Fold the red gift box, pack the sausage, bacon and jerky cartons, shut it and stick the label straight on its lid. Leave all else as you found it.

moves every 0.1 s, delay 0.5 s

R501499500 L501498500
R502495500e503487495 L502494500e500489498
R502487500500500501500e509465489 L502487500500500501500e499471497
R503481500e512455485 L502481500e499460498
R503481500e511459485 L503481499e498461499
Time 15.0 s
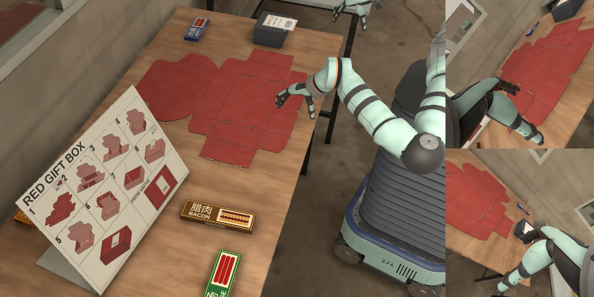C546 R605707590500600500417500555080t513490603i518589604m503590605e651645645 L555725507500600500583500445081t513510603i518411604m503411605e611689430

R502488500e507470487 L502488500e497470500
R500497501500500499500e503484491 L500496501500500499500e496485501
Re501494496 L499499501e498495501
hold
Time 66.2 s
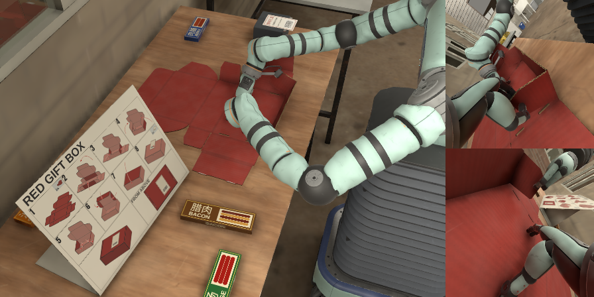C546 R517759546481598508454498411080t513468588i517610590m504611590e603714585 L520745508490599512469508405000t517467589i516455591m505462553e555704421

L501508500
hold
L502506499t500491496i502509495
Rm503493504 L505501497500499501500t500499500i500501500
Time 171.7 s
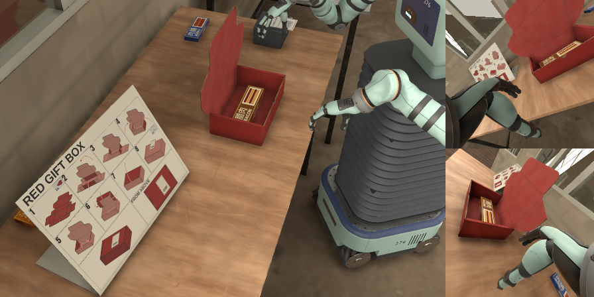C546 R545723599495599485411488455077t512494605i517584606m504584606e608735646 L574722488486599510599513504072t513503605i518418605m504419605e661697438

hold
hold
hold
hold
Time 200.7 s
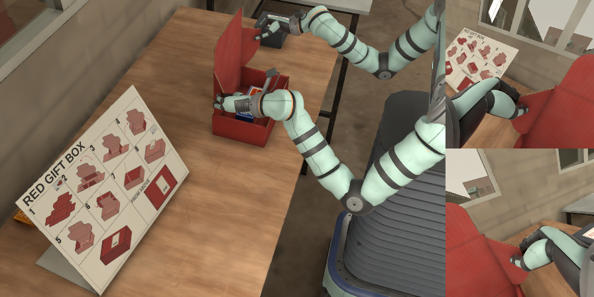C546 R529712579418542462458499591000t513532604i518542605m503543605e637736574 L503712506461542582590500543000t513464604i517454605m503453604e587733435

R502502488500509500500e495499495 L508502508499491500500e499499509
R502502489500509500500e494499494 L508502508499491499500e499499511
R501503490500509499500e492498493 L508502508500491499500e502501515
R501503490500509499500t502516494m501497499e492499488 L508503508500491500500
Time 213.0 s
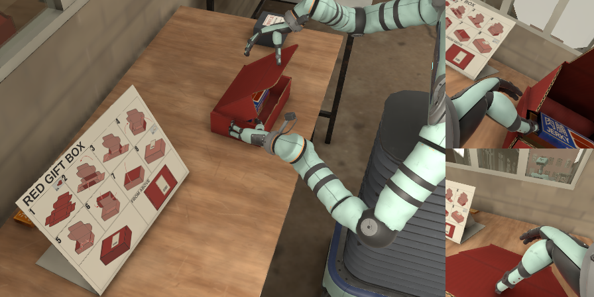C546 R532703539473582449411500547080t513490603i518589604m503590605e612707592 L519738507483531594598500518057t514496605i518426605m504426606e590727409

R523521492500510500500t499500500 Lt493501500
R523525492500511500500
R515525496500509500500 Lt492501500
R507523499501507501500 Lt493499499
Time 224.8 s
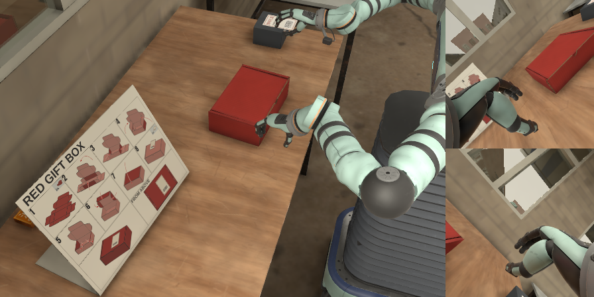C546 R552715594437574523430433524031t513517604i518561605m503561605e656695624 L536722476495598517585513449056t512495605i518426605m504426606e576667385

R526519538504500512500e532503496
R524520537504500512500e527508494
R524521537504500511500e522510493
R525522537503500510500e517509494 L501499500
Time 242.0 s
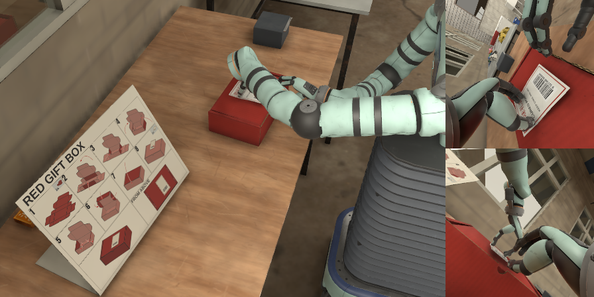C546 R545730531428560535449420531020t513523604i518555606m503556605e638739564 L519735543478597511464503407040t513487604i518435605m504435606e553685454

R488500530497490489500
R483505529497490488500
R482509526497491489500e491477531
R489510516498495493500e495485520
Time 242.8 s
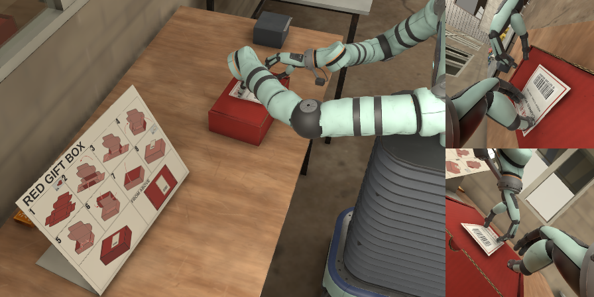C546 R540730555445582512420443519020t513523604i518556606m503556605e638730590 L519735543478597511464502407040t513487605i518435605m504435606e553685454

Rt499496501
Rt499495502
Rt499494502
Rt499493502 L500504500
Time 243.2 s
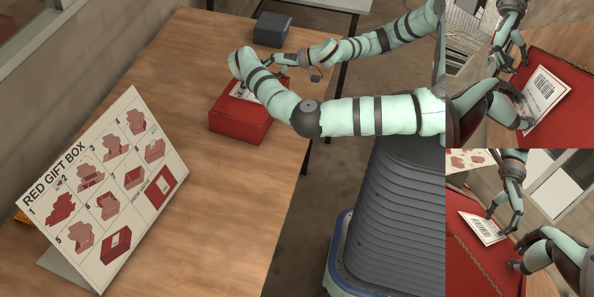C546 R539734558448585509417447518017t513526604i518556606m503556605e638726595 L519735543478597511464502407040t513487605i518435605m504435606e553685454

Rt499492502 L495504501
Rt499491501 L490503503i500498500
Rt499490501 L487503504t502500500i500499500
Rt499489501 L488504503t498500500i500501500
Rt499488502 L498504499t495500500i500501500
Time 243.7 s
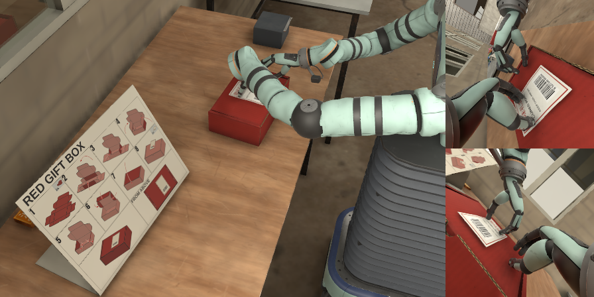C546 R539734557448585509417447518016t513527604i518556606m503556605e638726595 L519735543478597511464502407040t513487605i518435605m504435606e553685454

L510504494t494500501
Rt499487502 L515503491t494500500
L518503491t497500500
Rt499486502 L519502491
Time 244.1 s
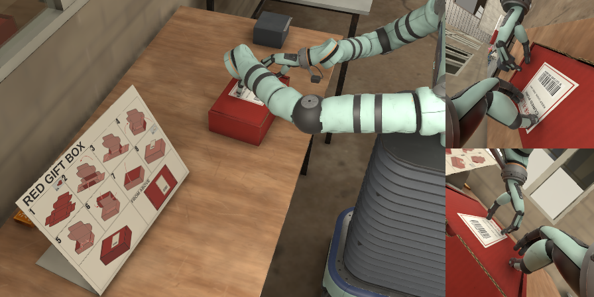C546 R539734557448585509417447518016t513527604i518556606m503556605e638726595 L516734544479597510465502407041t520488605i518434605m504435606e554685459

R500503500 L518502491t501500500
Rt499485502 L518503492
L519503492t502500500
Rt499485502 L518503491t503500500
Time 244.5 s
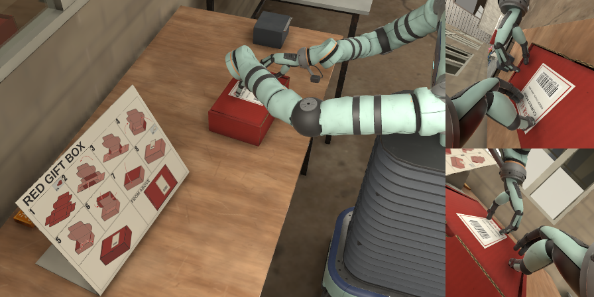C546 R538734558448585509417447518017t513526604i518556606m503556605e638726595 L518735542478597510465502406040t512487605i517434605m504435606e553686454

Rt499484502 L518503491
L518503492i501501500
Rt499484502 L516503491t503500500i502501500
Rt499483502 L508503489t504500500
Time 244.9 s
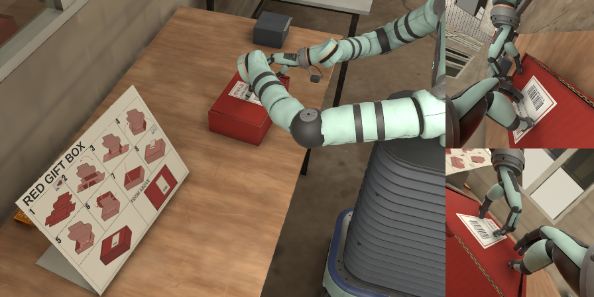C546 R538734558448585509417447518017t513526604i518556606m503556605e638726595 L526735539478597511465503406040t510487604i517434605m504435606e552686446

L500503487
Rt499483502 L495503485t503501501
Rt499482502 L493503486
L488503494t501504501
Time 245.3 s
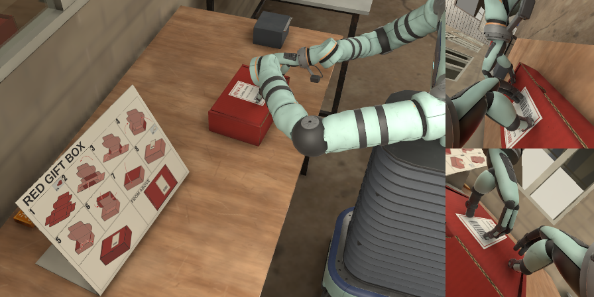C546 R538734558448585509417447518018t513525604i518556606m503556605e638726595 L533735535478597511465503406040t511487604i517434605m504435606e552686440

L483503502t501507501i499502501
Rt499481501 L481503506t499508501
Rt499481501 L480504507t497508500i499501500
L480504507t496506500i499501500
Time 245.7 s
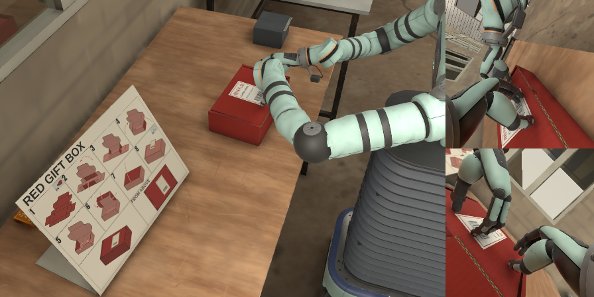C546 R538734558448585509417447518018t513525604i518556606m503556605e638726595 L535735531478597511464503407037t513484604i519433605m504435606e553686435

Rt499480501 L481504507t495504500
L480503507t495502500i499500500
L480503507t496500500i499499500
L481503508t499498500
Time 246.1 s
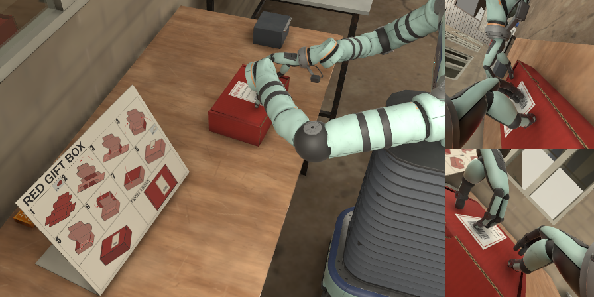C546 R538734558448585509417447518018t513525605i518556606m503556605e638726595 L529735531479597511464503407038t517485605i518435606m504435606e552686437

Rt499480501 L482503508t500497500i500498500
L481503507t501496500
L482503507t501496500i500498500
L489503504
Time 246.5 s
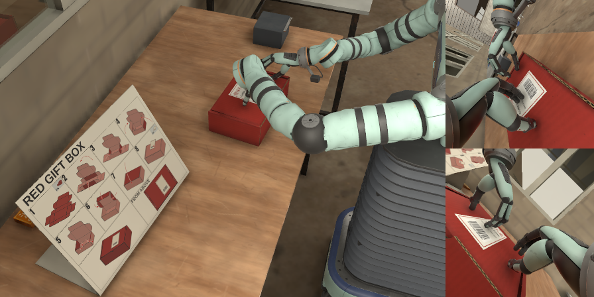C546 R538734558448585509417447518018t513524604i518556606m503556605e638726595 L521735534479597511464503407043t512491605i518436605m504435606e552687444

Rt498479500 Lt499497500
Lt497497500
hold
R501501500t499476500i499504499m500504500 L499501500t496500500i500496501m500497500
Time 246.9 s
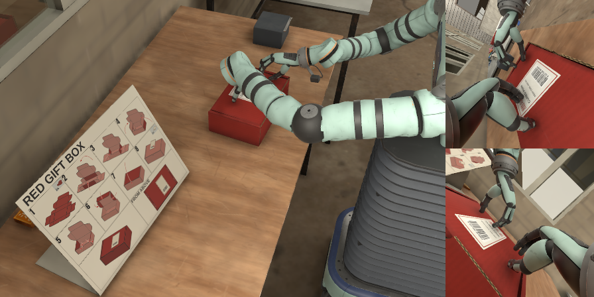C546 R538734558448585509417447518019t513524604i518556606m503556605e638726595 L514735537479597511464503407041t513489605i518435605m504435606e553686453

R501486501500500500500t499469499i499510500m500509501 L500486499t496507500i500489500m500491500
R504471503t499463497i500515500m500514501 L501470495t498515500i500482500m500486500
R514468511t500474495i500517500m500517500e502491512 L502466482t500519500i500483499m500483500
R524471518t501495500i500517500m500518500e513489521 L503471469t502518498i500487498m500484499
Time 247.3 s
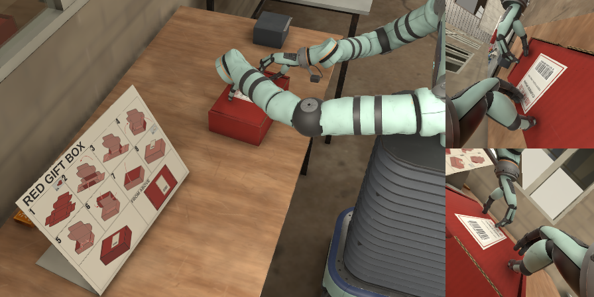C546 R538734558448585509417447518019t513524604i518556606m503556605e638726595 L511734538479597510465502406041t515488605i518434605m504435606e554686456

R528475522t501502502i500517500m500518500 L503475463500500500500
R529477524t501503502i500513499m500515500 L501476462
R528477525t500501501 L500478463i500499500
R525479523i500503499 L501480466
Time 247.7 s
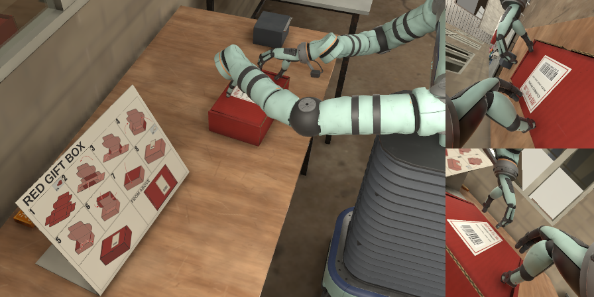C546 R538728559448585509417447518055t512496604i518565606m503564606e637725595 L510729538479597510465502407055t511493605i518424606m504427606e552683453

R516487514 L501486479
L501495492
L500499498
hold
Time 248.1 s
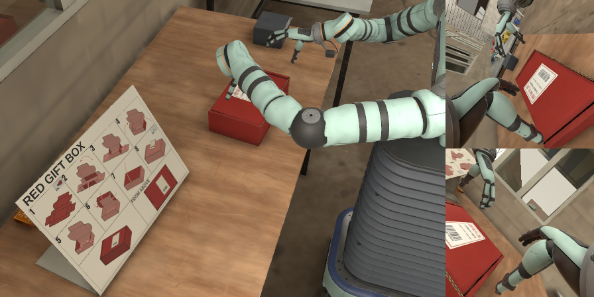C546 R550717568447585509417447517080t513489603i518586605m503586606e645721605 L511717523477597511465502406081t513510603i518411604m504411605e551678438

hold
hold
R502498499
hold
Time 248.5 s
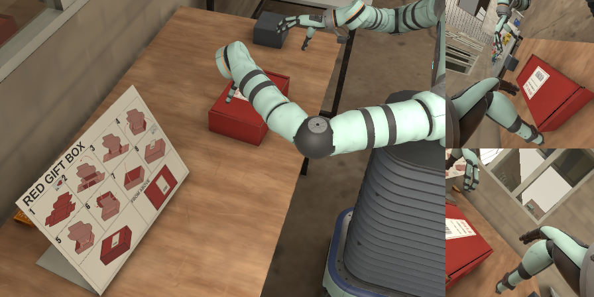C546 R557711574447585509417447518080t513489603i518587605m503590606e651717610 L511712514478597511465502406081t513511603i518411604m504411605e551676429

hold
L501499500
hold
hold
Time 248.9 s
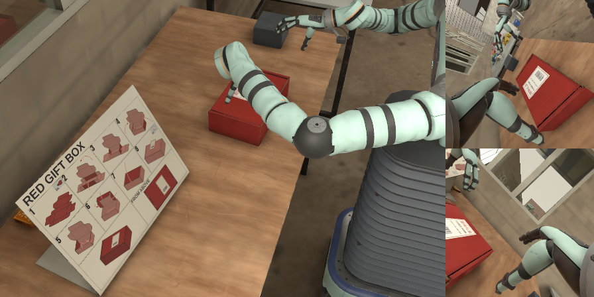C546 R557711574448585509417447518080t513489603i518587605m503590606e651717610 L511712514478597510465502407081t513511603i518411604m504411605e551676429

R502499499
hold
hold
hold
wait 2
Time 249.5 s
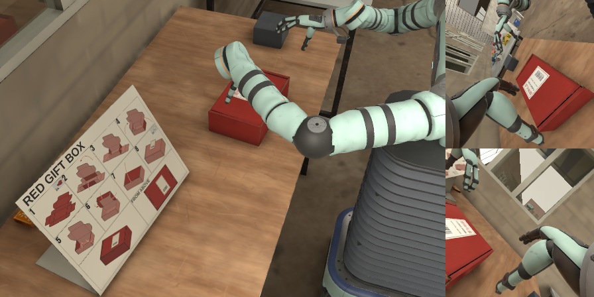C546 R557711574448585509417447518080t513489603i518587605m503590606e651717610 L511712514478597510465502407081t513511603i518411604m504411605e551676429

hold
hold
hold
hold
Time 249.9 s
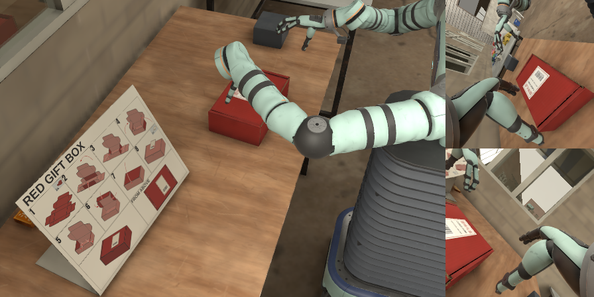C546 R557711574448585509417447518080t513489603i518587605m503590606e651717610 L511712514478597510465502407081t513511603i518411604m504411605e551676429

hold
hold
hold
hold
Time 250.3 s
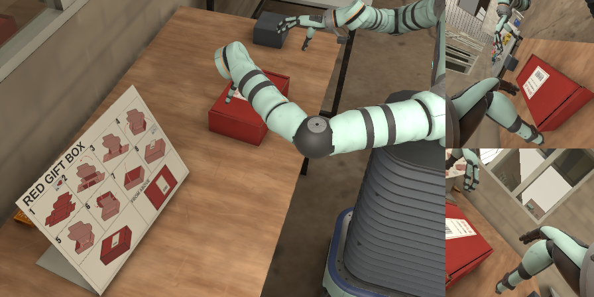C546 R557711574448585509417447518080t513489603i518587605m503590606e651717610 L511712514478597510465502407081t513511603i518411604m504411605e551676429

hold
hold
hold
hold
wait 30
done
